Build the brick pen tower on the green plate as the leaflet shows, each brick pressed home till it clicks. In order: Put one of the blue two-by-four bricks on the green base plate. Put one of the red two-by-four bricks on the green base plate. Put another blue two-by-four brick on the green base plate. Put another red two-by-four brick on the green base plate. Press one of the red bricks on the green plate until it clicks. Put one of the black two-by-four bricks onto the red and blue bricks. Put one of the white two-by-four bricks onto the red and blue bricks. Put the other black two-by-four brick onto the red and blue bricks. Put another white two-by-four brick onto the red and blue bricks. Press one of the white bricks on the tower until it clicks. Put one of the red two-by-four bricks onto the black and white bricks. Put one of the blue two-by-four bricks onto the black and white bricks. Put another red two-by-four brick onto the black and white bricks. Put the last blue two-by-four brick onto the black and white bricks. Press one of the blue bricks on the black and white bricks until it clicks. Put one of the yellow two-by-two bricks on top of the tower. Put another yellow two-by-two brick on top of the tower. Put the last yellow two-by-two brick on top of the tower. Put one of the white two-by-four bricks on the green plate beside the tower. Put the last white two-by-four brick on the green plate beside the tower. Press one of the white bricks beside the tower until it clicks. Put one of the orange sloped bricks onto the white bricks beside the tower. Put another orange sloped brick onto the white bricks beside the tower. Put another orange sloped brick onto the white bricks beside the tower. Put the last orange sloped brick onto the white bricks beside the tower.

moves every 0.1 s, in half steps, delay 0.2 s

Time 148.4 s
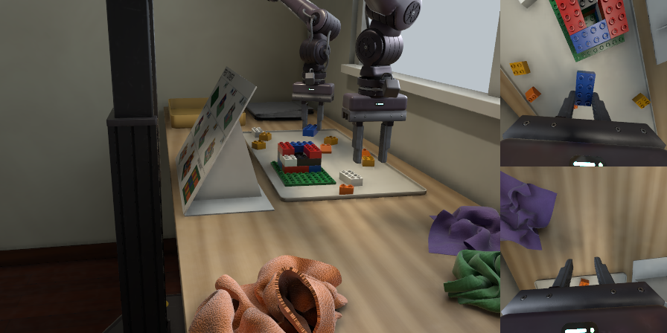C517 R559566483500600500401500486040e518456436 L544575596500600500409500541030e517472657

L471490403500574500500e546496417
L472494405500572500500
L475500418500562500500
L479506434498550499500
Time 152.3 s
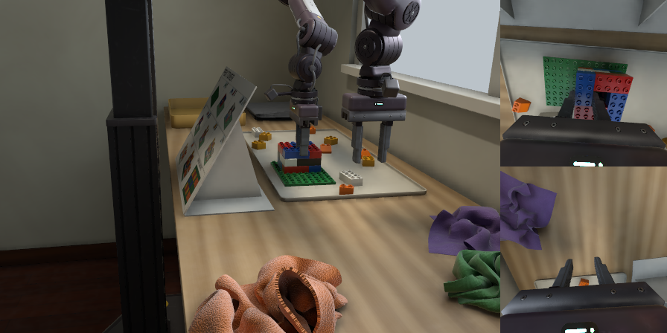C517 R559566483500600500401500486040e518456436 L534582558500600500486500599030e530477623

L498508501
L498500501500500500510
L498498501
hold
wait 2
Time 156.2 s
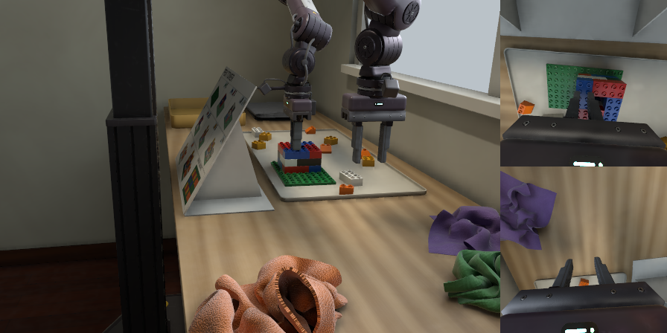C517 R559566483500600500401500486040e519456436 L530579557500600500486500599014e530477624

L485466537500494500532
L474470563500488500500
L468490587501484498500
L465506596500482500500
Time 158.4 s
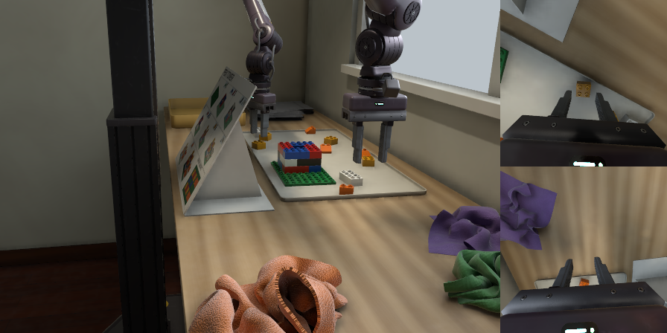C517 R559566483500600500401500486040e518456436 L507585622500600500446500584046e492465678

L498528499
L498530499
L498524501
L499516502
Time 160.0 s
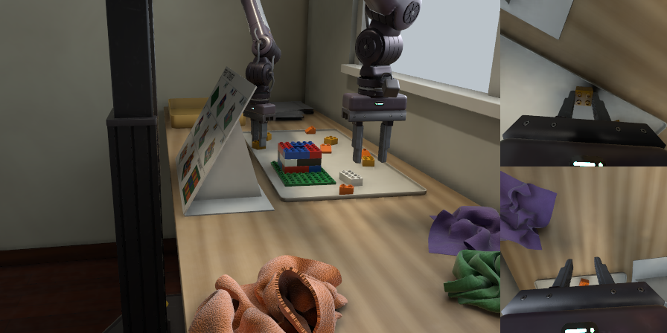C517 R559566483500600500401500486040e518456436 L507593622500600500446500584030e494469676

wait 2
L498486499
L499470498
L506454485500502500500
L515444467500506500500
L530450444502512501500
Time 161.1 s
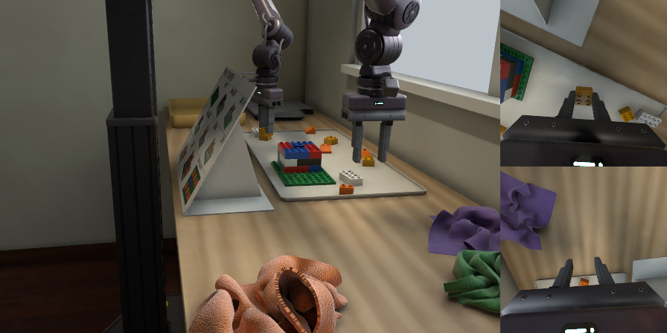C517 R559565483500600500401500486040e518456436 L514579610500600500453500588030e502468672

L548486410500518500500
L546486409500518500500
L548486410498518499500e558504412
L547488411498518499500
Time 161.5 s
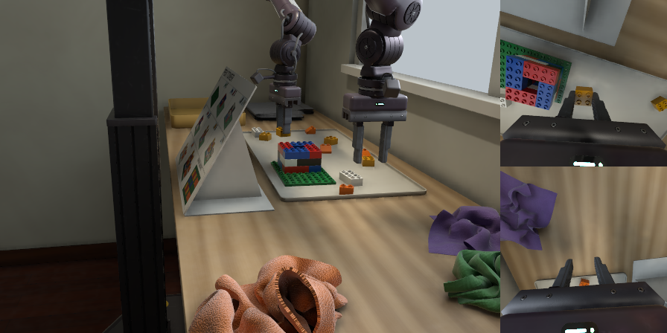C517 R559566483500600500401500486040e518456436 L525575590500600500466500594030e517473656

L545490413500518500500
L540494424500516500500
L532498438499512498500
L521504460499508498500
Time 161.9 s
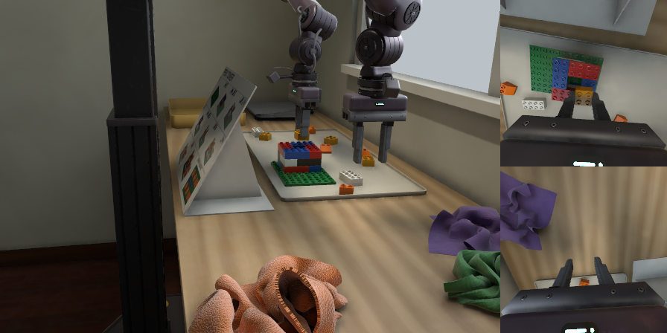C517 R559566483500600500401500486040e518456436 L536573569499600500480500598030e529474636

L510508480
L502504494500502500500
L498500499
hold
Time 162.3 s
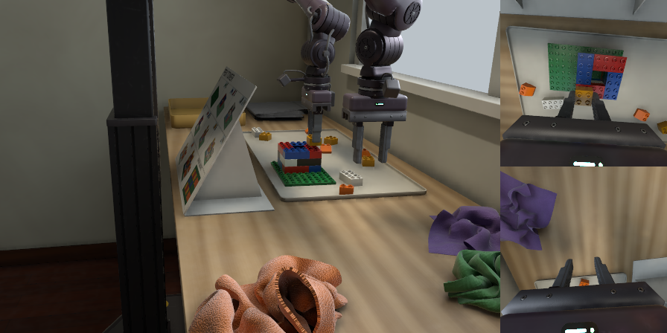C517 R559566483500600500401500486040e518456436 L542574559500600500486500599030e531474626

hold
hold
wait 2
L498504501
L499506502
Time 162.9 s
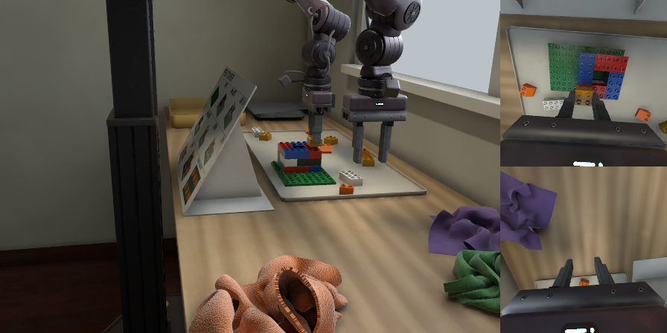C517 R559566483500600500401500486040e518456436 L542574559500600500487500599030e531474625

L498506501
L498506501
L498508501
L498510501
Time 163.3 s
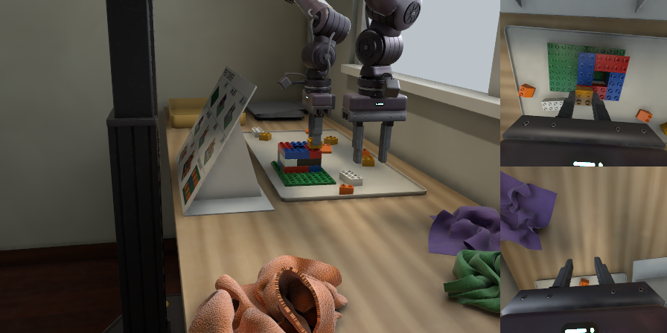C517 R559566483500600500401500486040e518456436 L542576559500600500487500599030e531475625

L498510501
L498516501
L498518501
L498518501
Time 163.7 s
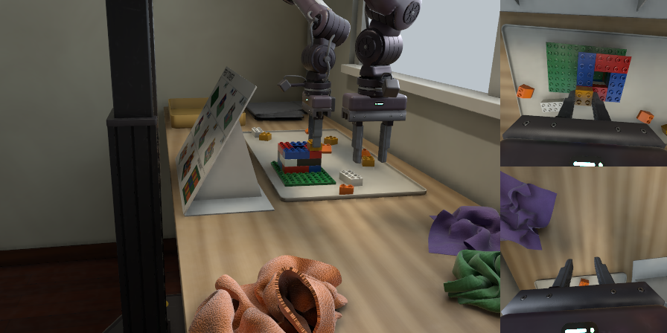C517 R559566483500600500401500486040e518456436 L542577559500600500487500599030e531476625

hold
hold
hold
hold
hold
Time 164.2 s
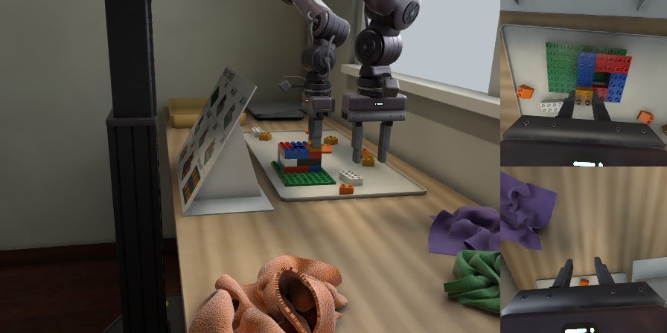C517 R559566483500600500401500486040e518456436 L542577559500600500487500599030e531476624

L498510501
L498502501500500500510
L498500501
hold
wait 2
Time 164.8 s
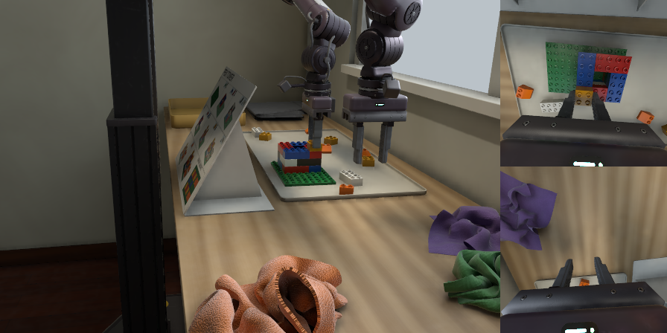C517 R559566483499600500401499486040e518456436 L542577559500600500487500599030e531476625

hold
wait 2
L498484501
L501470502498498499500
L516466511498484499500
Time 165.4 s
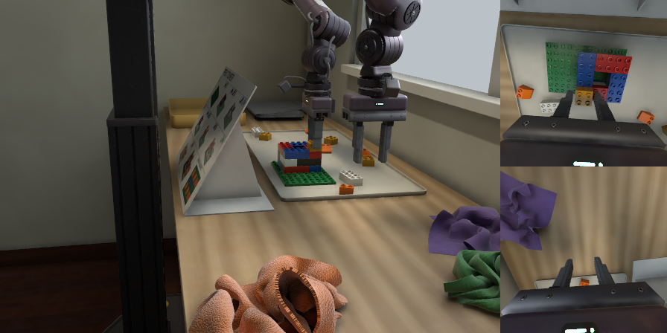C517 R559566483500600500401500486040e518456436 L542577559500600500487500599040e531476625

L533470522500466500505
L556488530500446500500
L572512539500430500500
L578528540500424500500
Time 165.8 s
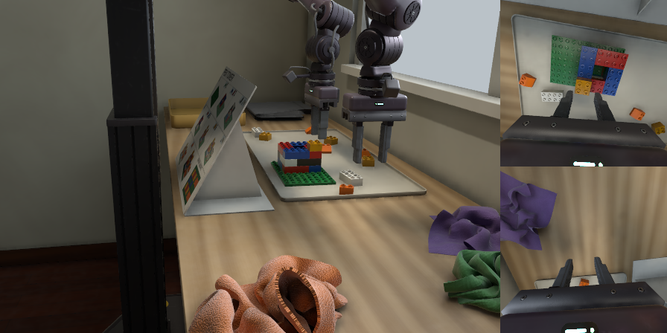C517 R559566483500600500401500486040e518456436 L545571560500600499478501598040e531473628

L580534541500422500500
L580538541500422500500
L576538540500426500500
L565532535501436498500
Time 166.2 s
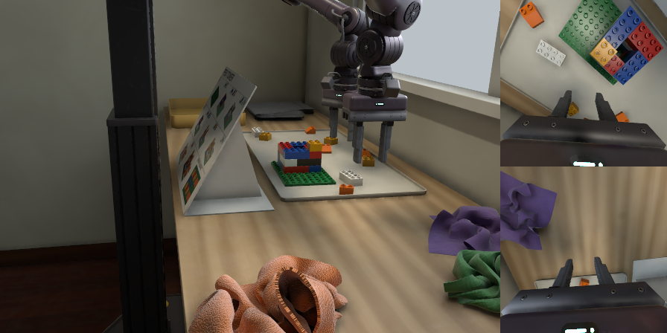C517 R559566483500600500401500486040e518456436 L564576569500600500425500567045e529477628

L554526530501446498500
L538518521501462498500
L519510514501478498500
L507504506
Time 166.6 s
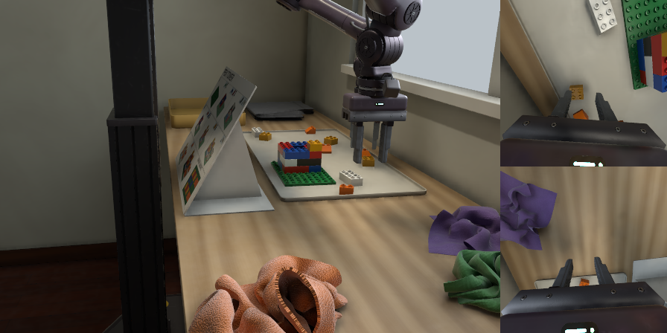C517 R559566483500600500401500486040e518456436 L578583576499600500404499527045e529480620

hold
hold
L497496503500500500500
hold
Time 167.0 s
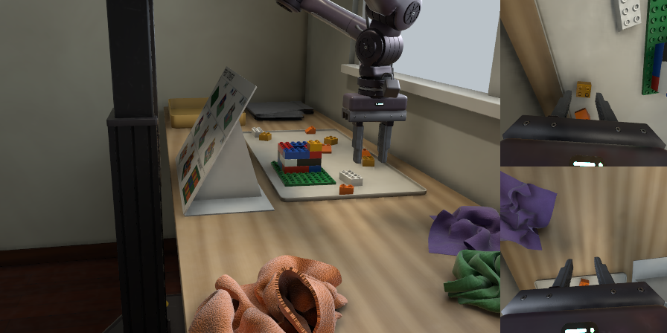C517 R559566483500600500401500486040e518456436 L582585578500600500401500512045e529481617

L498498501
hold
hold
hold
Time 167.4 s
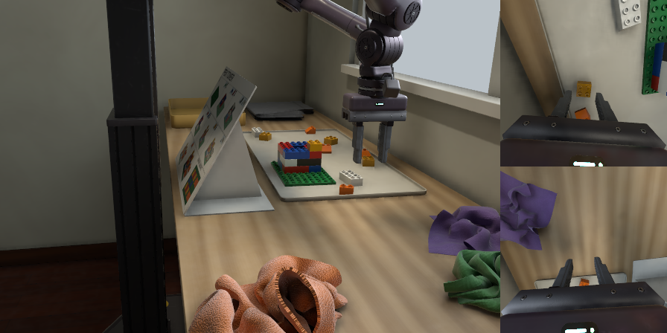C517 R559566483500600500401500486040e518456436 L582585578500600500401500512045e529481617

hold
hold
L495498503
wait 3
L496506501
L496516501
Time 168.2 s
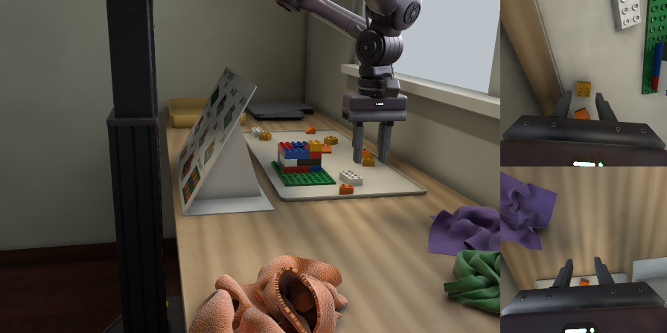C517 R559566483500600500401500486040e518456436 L582585578500600500401500512045e529481617

L495524503
L498528501
L498524501
L496516501
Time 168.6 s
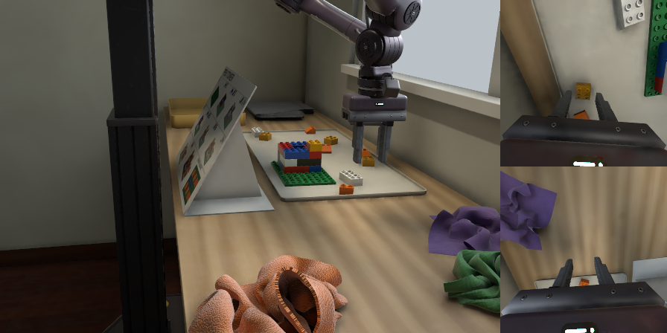C517 R559566483500600500401500486040e518456436 L582589578500600500401500512045e528482615

hold
hold
L497498503500500500460
L497498503500500500460
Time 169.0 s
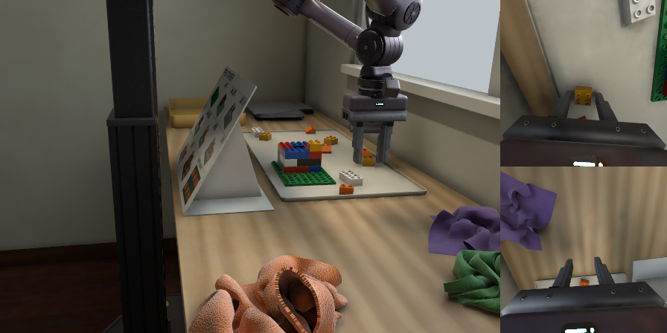C517 R559566483500600500401500486040e518456436 L582593578500600500401500512045e527483610

L496498501498500499460
L496496501498500499460
hold
hold
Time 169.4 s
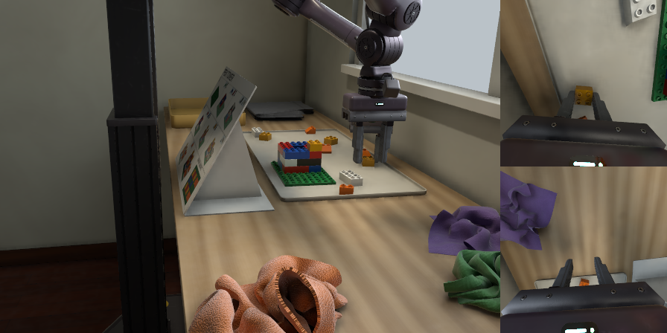C517 R559566483500600500401500486040e518456436 L582593578500600500401500512033e527483610

hold
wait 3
L496486501
L496470501
L495448503
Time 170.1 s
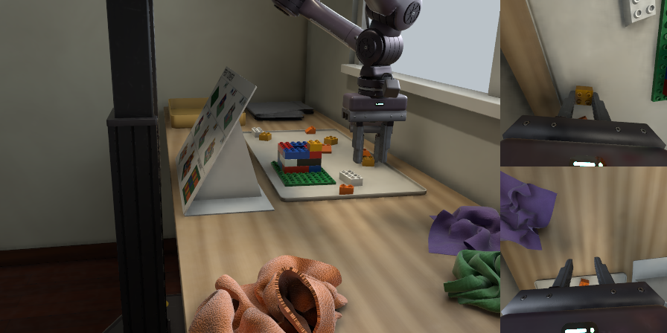C517 R559566483500600500401500486040e518456436 L582593578500600500401500512030e527483610

L489432501
L465432490500496500500e506478552
L441440480500492500500
L421454472500490500500
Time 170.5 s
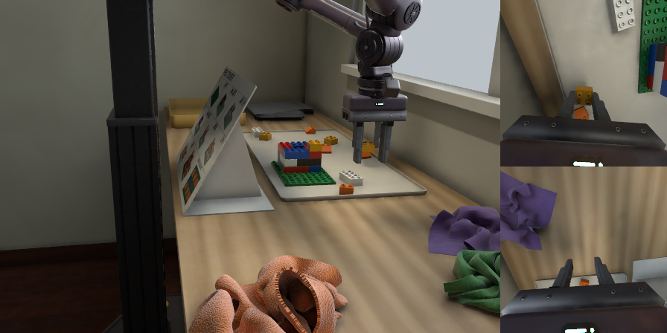C517 R559566483500600500401500486040e518456436 L581581578500600500401500511030e529480620

L410466467499490502500
L404476463499488502500e491506516
L404482463500488500500e504490507
L404484465500488500500e515478498
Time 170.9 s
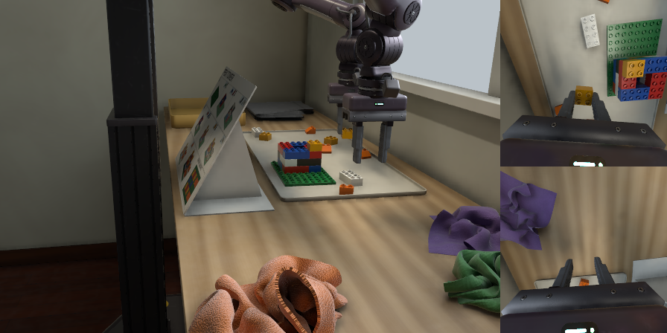C517 R559566483500600500401500486040e518456436 L563572571500600500400500504030e526480631

L402488464499488502500e520472489
L404494465499488502500e517480478
L408500466500488500500e514488471
L423510472500490500500e506504471
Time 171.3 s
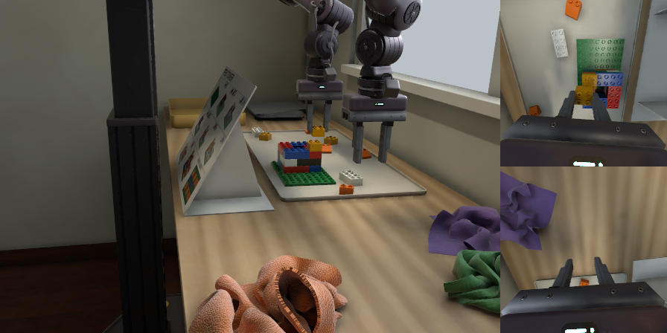C517 R559566483500600500401500486040e518456436 L542569563501600500400501494030e529476632

L441520480499492502500e496518476
L464524488499494502500
L487520496
L496510501
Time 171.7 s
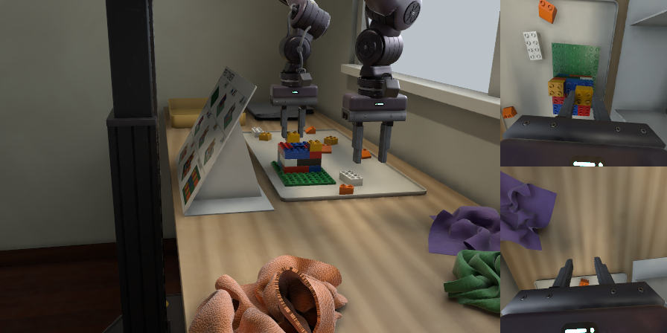C517 R559566483500600500401500486040e518456436 L527572557500600500401500487030e530477627

L498502501
hold
hold
hold
hold
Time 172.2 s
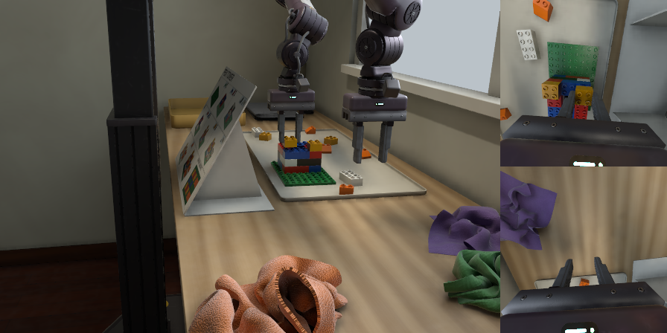C517 R559566483500600500401500486040e518456436 L526574557500600500401500486030e529479626

L499500502
L500500500
hold
hold
hold
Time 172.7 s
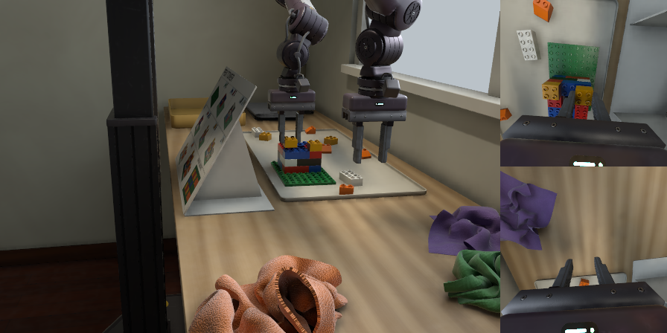C517 R559566483500600500401500486040e518456436 L526574556500600500401500486030e529479626

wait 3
L499502504
L499506504
L499508504
L498506501
L498508501
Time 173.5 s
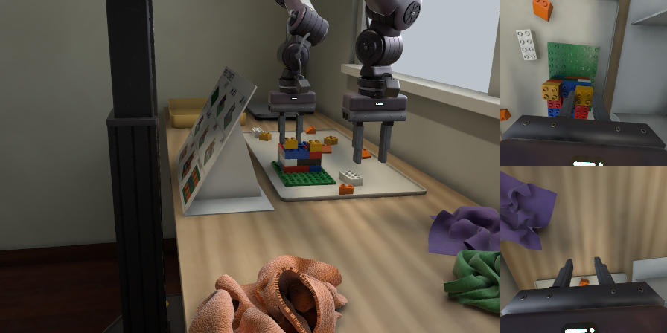C517 R559566483500600500401500486040e518456436 L526575557500600500401500486030e529479626

L498510501
L498510501
L498516501
L498518501
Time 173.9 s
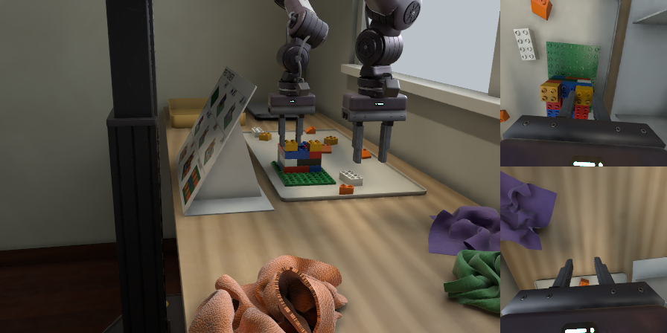C517 R559566483500600500401500486040e518456436 L526577557500600500401500486030e528480626

L498518501
hold
hold
hold
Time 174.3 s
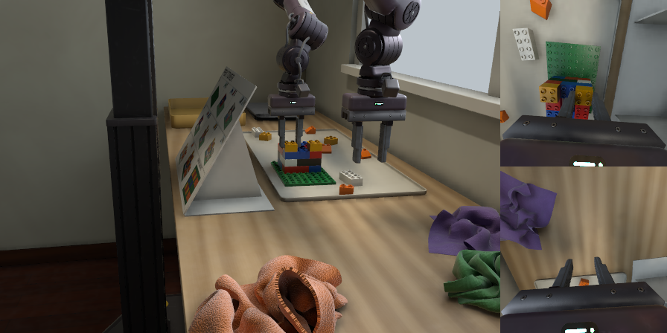C517 R559566483500600500401500486040e518456436 L526577557500600500401500486030e528480625

hold
hold
L498510501
L498502501500500500510
L498500501
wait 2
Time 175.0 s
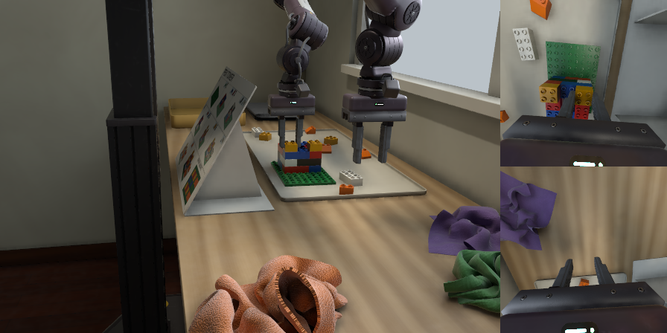C517 R559566483500600500401500486040e518456436 L526577557500600500401500486030e528480625

hold
hold
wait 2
L499486502
L501474504
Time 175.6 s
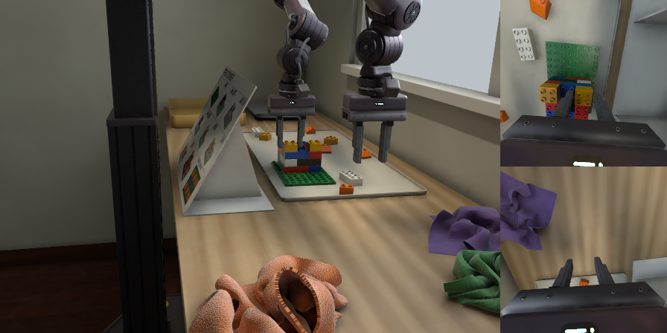C517 R559566483500600500401500486040e518456436 L526577557500600500401500486040e528480625

L506464516500498500500
L512460532500494500505
L525474559500488500500
L536492581500484500500e489476570
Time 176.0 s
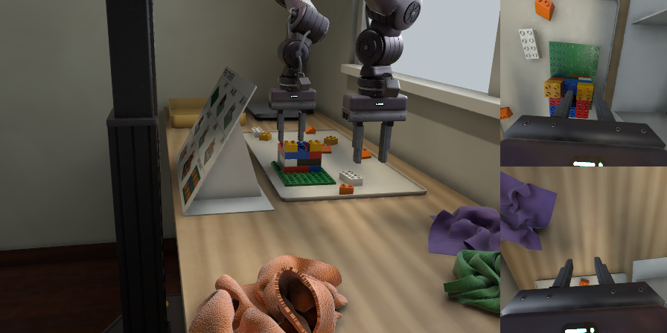C517 R559566483500600500401500486040e518456436 L527572558500600500401500486040e529478628

L541506590500482500500e482476572
L539514590500482500500
L542518588500482500500
L542520588500482500500
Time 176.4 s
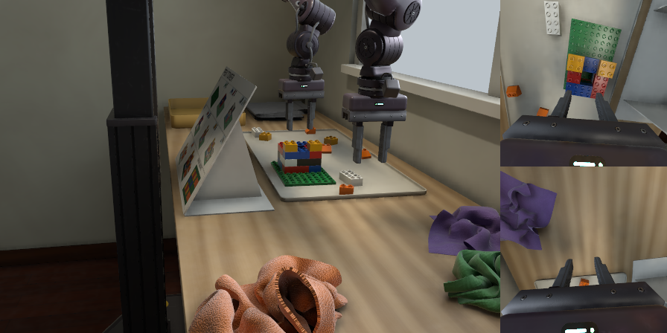C517 R559566483500600500401499486040e518456436 L533569571500600500403500477045e526473642

L540520588501482498500
L540522588501482498500
L539522590500484500500e478488533
L541520590498484499500e482488528
